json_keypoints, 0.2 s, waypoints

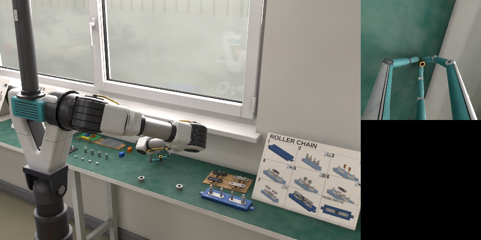R 672 -104 28, 63 17 -76, 76 -31 57, 12, tips 0 -13 198, 9 6 199, -12 7 199. Base. Camera -847 -948 893, 84 41 -35, 44 -90 1
{"arm": {"points": [596.0, -124.4, 118.6, 659.6, -99.0, 18.7, 684.3, -109.0, 37.1], "thumb": [0.0, -12.8, 198.4], "index": [9.5, 5.7, 198.8], "middle": [-12.0, 6.9, 199.1]}, "base": [0.0, 0.0, 0.000]}

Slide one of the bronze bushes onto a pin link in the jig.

{"arm": {"points": [590.6, -138.2, 160.4, 655.9, -116.7, 61.4, 671.6, -123.8, 72.4], "thumb": [0.0, -10.8, 198.4], "index": [5.5, 3.7, 197.8], "middle": [-7.0, 3.9, 197.1]}}
